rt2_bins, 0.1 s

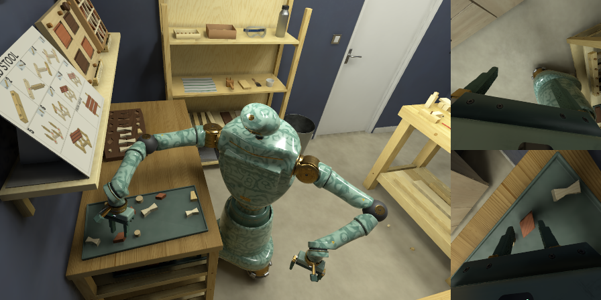R 659 -359 918, 20 4 -98, 15 -99 -1, 49. L 348 383 701, 0 0 -100, 0 -100 0, 110. Base. Camera 1039 207 1869, -71 -28 -64, -43 90 8

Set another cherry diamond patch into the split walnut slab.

0 128 128 128 128 128 128 142 128 128 128 128 128 128 0 128 128 128
